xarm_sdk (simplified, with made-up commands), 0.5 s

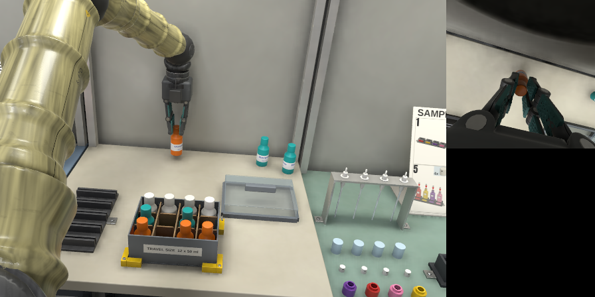R 887 -612 108, 1 -1 -100, -38 -92 0, 19. Camera -192 -316 639, 81 -34 -47, -35 -93 7
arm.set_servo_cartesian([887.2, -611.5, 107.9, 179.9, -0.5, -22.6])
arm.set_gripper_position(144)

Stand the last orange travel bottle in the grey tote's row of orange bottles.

arm.set_servo_cartesian([862.0, -603.0, 205.9, 179.9, -0.4, -22.6])
arm.set_gripper_position(2)
